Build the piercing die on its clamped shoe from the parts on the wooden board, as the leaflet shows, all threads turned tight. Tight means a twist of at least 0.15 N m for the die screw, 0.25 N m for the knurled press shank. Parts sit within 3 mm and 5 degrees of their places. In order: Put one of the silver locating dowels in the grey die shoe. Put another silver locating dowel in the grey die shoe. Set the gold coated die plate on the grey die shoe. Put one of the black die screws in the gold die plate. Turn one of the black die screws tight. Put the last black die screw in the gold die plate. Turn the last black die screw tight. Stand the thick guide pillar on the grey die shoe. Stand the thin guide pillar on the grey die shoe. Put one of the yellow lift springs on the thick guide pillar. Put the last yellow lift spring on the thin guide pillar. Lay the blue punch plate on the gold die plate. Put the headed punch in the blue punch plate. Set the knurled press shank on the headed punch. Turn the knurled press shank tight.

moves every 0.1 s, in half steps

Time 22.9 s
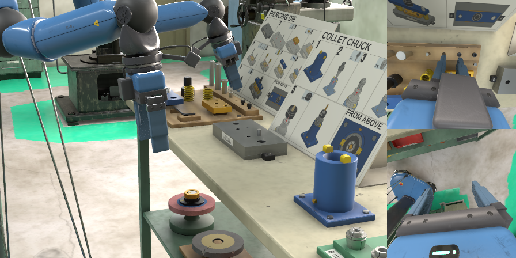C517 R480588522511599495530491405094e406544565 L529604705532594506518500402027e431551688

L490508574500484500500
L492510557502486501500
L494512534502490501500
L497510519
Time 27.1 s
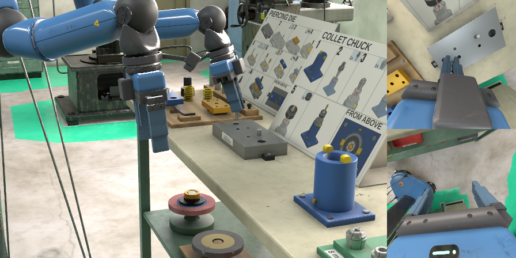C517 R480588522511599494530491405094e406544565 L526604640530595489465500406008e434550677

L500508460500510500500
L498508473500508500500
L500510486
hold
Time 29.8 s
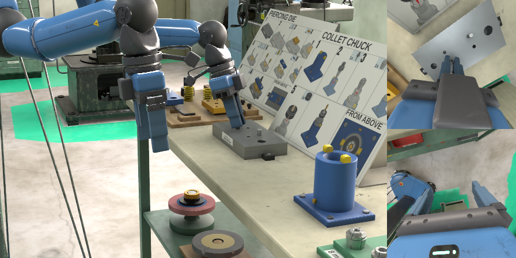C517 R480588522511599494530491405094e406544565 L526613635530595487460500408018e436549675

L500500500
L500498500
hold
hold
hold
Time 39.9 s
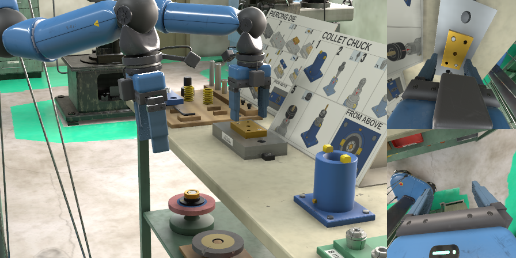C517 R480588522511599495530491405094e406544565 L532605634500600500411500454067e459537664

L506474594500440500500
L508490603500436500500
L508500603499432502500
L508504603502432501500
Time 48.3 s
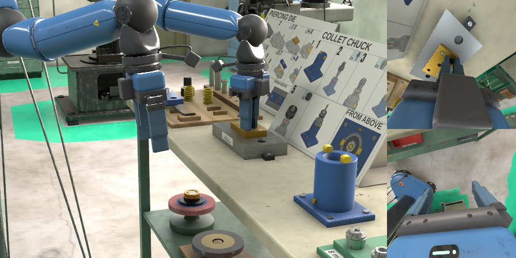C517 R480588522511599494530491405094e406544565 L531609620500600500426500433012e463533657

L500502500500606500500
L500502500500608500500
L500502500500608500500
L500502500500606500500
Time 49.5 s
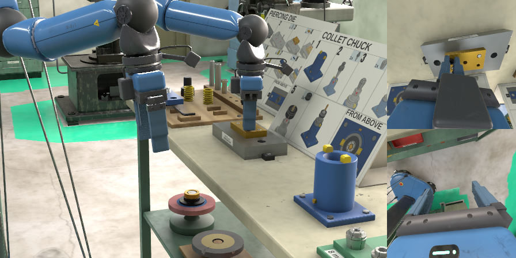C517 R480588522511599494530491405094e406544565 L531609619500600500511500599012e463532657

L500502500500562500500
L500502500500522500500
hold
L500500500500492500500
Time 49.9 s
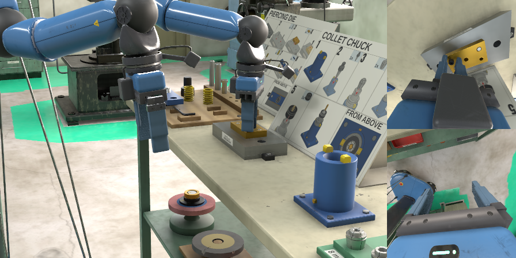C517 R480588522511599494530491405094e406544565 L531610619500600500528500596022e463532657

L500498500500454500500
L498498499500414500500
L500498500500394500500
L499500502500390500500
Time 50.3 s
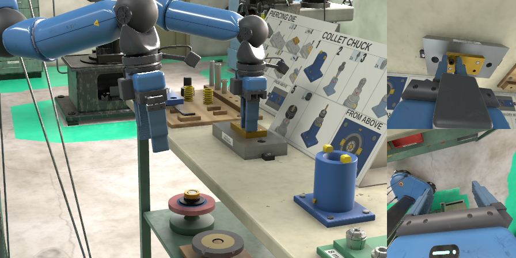C517 R480588522511599494530491405094e406544565 L531610619500600500464500593022e463532657

L500500500500390500500
L500500500500392500500
L500498500500392500500
L499498502500390500500
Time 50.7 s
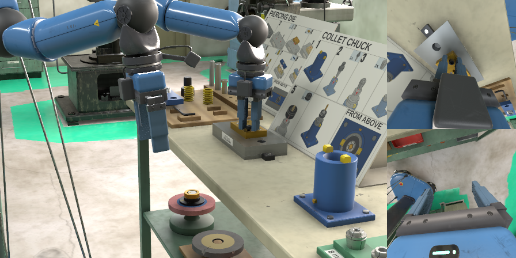C517 R480588522511599494530491405094e406544565 L531610619500600500411500545022e463533657

L499498502500390500500
L498500499502390501500
L498500499502392501500
L500498500500392500500
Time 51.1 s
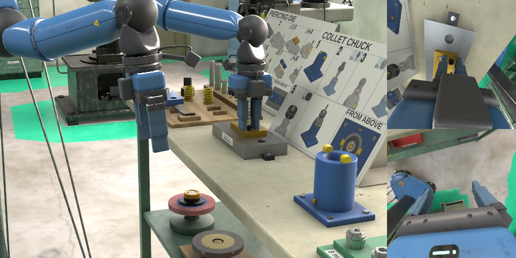C517 R480588522511599494530491405094e406544565 L531610619500600500411500455022e463532657

L500500500500390500500
L500500500500390500500
L500498500500392500500
L499498502500392500500
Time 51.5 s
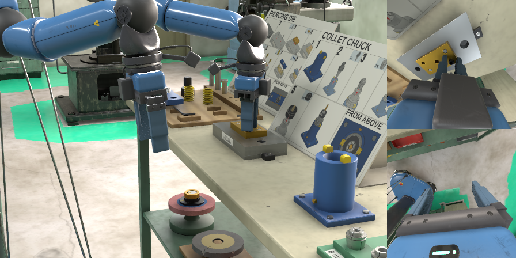C517 R480588522511599494530491405094e406544565 L531609619500600500474500403022e463533657

L499500502500390500500
L500500500500390500500
L500498500500390500500
L500498500500392500500
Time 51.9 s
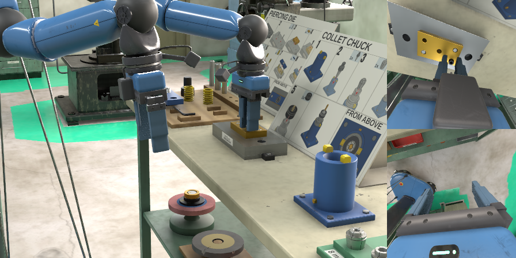C517 R480588522511599494530491405094e406544565 L531609620500600500555500416022e463533657

L500500500500392500500
L500500500500390500500
L498498499500390500500
L498498499500392500500
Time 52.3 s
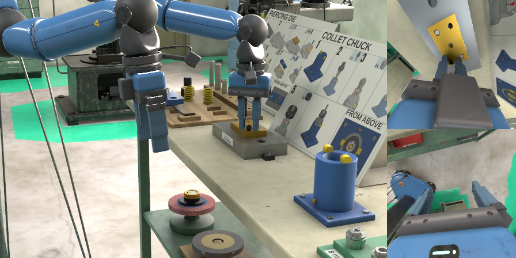C517 R480588522511599494530491405094e406544565 L531609619500600500599500484022e463533657

L500500500500392500500
L499500502500390500500
L499498502500390500500
L500500500500398500500
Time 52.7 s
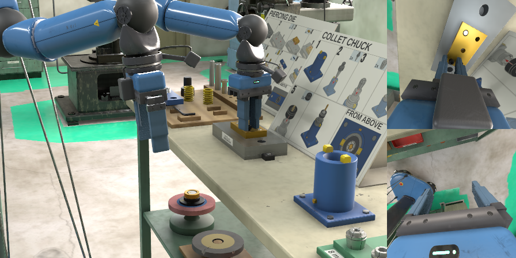C517 R480588522511599494530491405094e406544565 L531609620500600500584500554022e463533657

L500500500500438500500
L500498500500480500500
L500498500500496500500
L500500500500500500478
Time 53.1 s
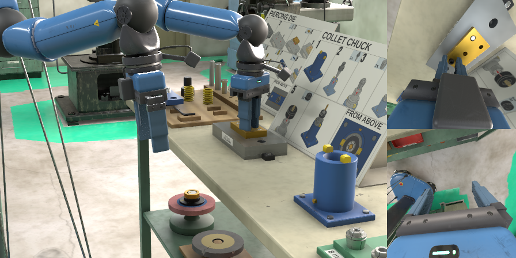C517 R480588522511599494530491405094e406544565 L531609619500600500565500576022e463533657

hold
hold
hold
hold
hold
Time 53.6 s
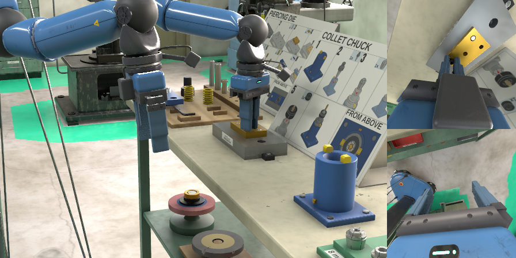C517 R480588522511599494530491405094e406544565 L531609619500600500566500575012e463533657

hold
hold
L500498500500546500500
L500500500500592500500
L500500500500608500500
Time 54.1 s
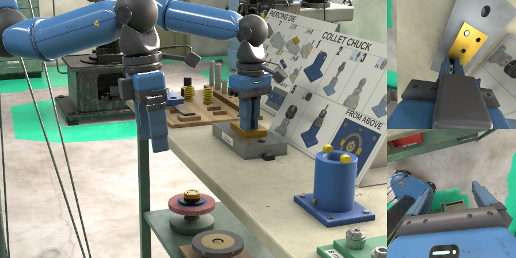C517 R480588522511599494530491405094e406544565 L531609619500600500587500549012e463533657

L500500500500608500500
L500500500500610500500
L500500500500610500500
L500500500500610500500
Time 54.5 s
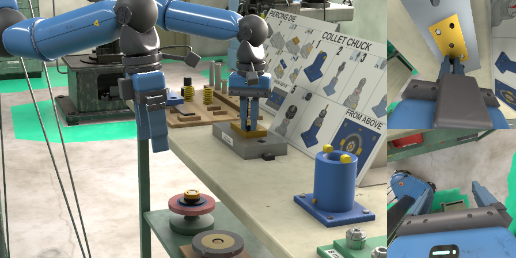C517 R480588522511599494530491405094e406544565 L531609619500600500595500468012e463532657

L500500500500608500500
L500500500500608500500
L500500500500610500500
L500500500500610500500
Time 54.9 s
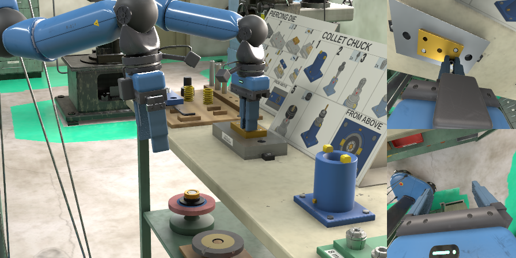C517 R480588522511599494530491405094e406544565 L531610619500600500539500408012e463533657

L500500500500610500500
L500500500499608502500
L500500500499608502500
L500500500500610500500
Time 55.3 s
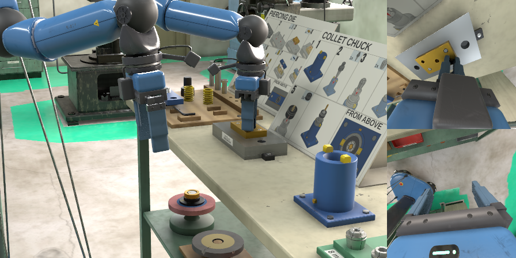C517 R480588522511599494530491405094e406544565 L531610620500600500459500409012e463532657

L500500500498610499500
L500500500498610499500
L500500500500610500500
L500500500500610500500
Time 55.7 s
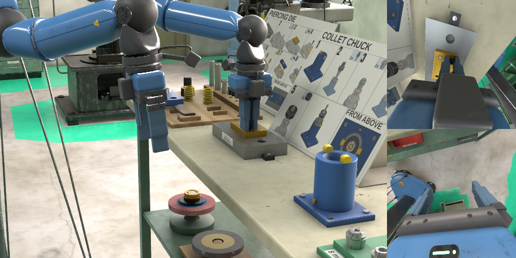C517 R480588522511599494530491405094e406544565 L531610620500600500404500470012e463533657

L500500500500608500500
L500500500500608500500
L500500500500610500500
L500500500500610500500
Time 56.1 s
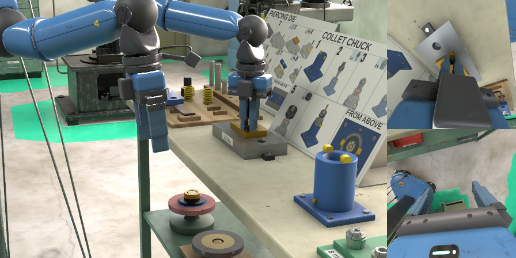C517 R480588522511599494530491405094e406544565 L531610620500600500414500551012e463533657

L500500500500610500500
L500500500500608500500
L500500500500608500500
L500500500500610500500
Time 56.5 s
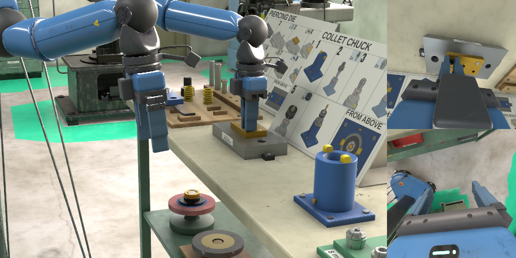C517 R480588522511599494530491405094e406544565 L531610620500600500480500598012e463533657

L500500500500602500510
L500500500500564500509
hold
hold
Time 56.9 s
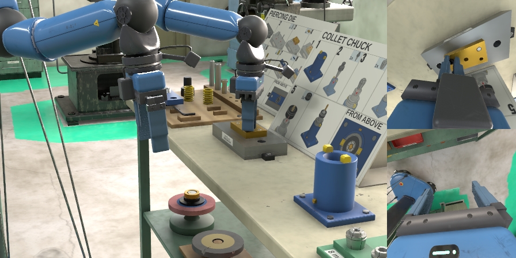C517 R480588522511599494530491405094e406544565 L531610619500600500529500596012e463533657

hold
hold
L500498500500492500500
L497498501500454500500
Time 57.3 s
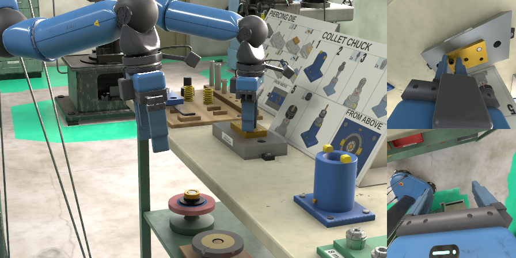C517 R480588522511599494530491405094e406544565 L531610619500600500526500596021e463533657

L497498501500412500500
L500500500500394500500
L500500500500392500500
L500500500500392500500
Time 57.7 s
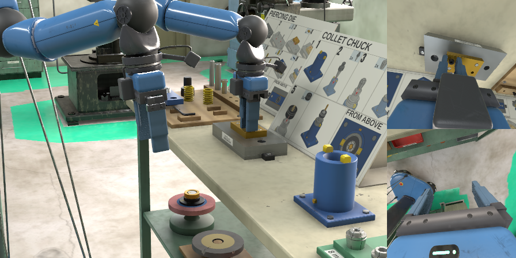C517 R480588522511599494530491405094e406544565 L531610619500600500464500593021e463533657

L500500500500390500500
L500498500500390500500
L499498502500390500500
L499500502500392500500
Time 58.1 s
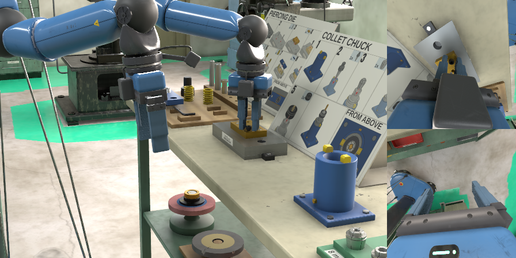C517 R480588522511599494530491405094e406544565 L531610620500600500403500526021e463533657

L500500500500390500500
L500500500500390500500
L500500500500390500500
L498500499500390500500
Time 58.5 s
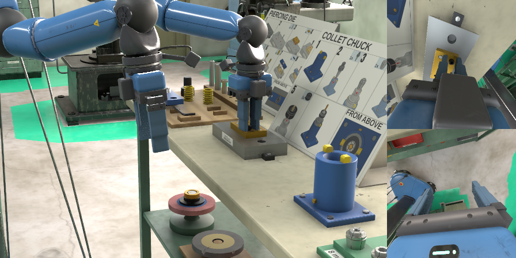C517 R480588522511599494530491405094e406544565 L531610620500600500416500445021e463533657

L498498499500392500500
L500498500500392500500
L500500500500392500500
L499500502500390500500
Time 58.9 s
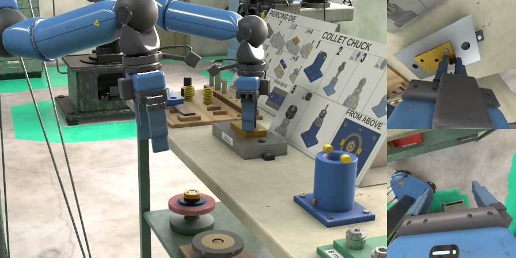C517 R480588522511599494530491405094e406544565 L531610619500600500484500401021e463533657

L499498502500390500500
L500498500500390500500
L500500500500390500500
L500500500500392500500
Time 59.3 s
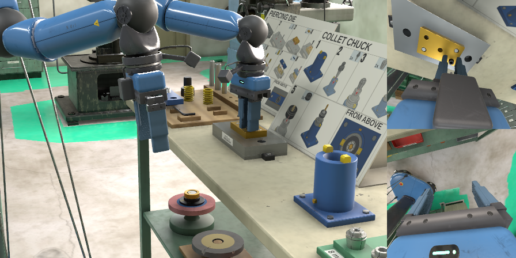C517 R480588522511599494530491405094e406544565 L531610620500600500563500423021e463532657

L500500500500392500500
L500500500500392500500
L500498500500390500500
L500498500500390500500
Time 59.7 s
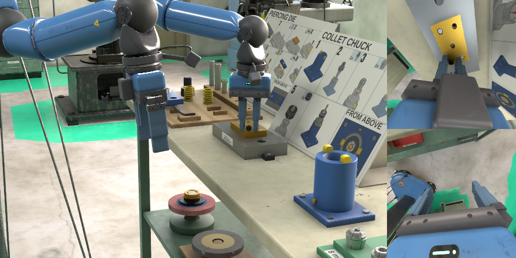C517 R480588522511599494530491405094e406544565 L531610619499600500600501495021e463532657

L500500500500392500500
L499500502500392500500
L499498502501398498500
L498500499501436498500
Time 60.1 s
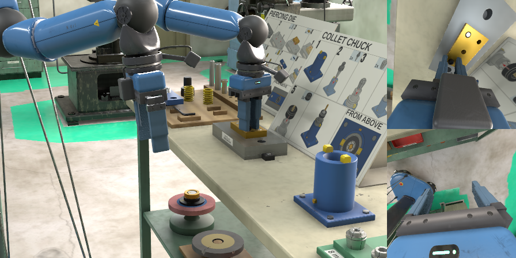C517 R480588522511599494530491405094e406544565 L531610620500600500573500569021e463533657

L498500499500478500500
hold
L500498500500500500479
hold
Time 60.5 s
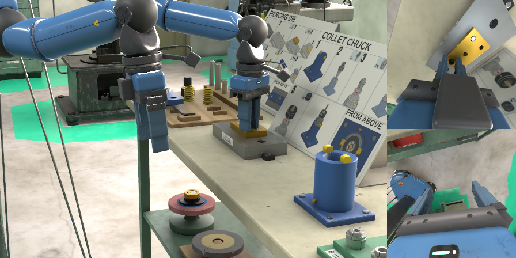C517 R480588522511599494530491405094e406544565 L531610620500600500565500576021e463533657

L500500500
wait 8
L500502500
hold
hold
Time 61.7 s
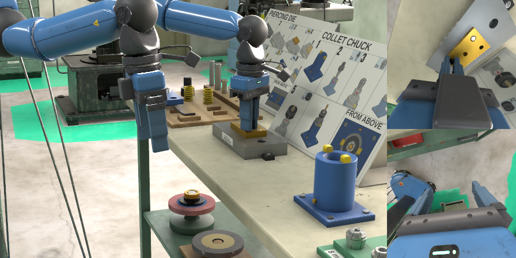C517 R480587522511599494530491405094e406544565 L531610619500600500565500576011e463532657

L500502500500548500500
L500502500500594500500
L500502500500608500500
L500502500500610500500
